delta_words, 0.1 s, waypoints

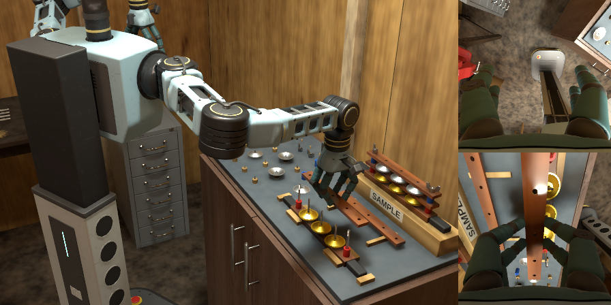R 236 697 1049, 1 100 0, -92 1 -40, 23, tips 19 -19 130, 19 20 131, -19 19 131, -19 -20 130. L -288 498 1615, 0 100 0, 81 0 -59, 112, tips 19 66 131, 19 -66 131, -19 -66 131, -19 66 131. Base. Camera 831, -1 48 88, 100 2 0

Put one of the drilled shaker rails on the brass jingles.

R left 3 down 3 near 1 tipaway 0 close 15t500510497i500484494m500484495r500515494 L right 1 B500500500
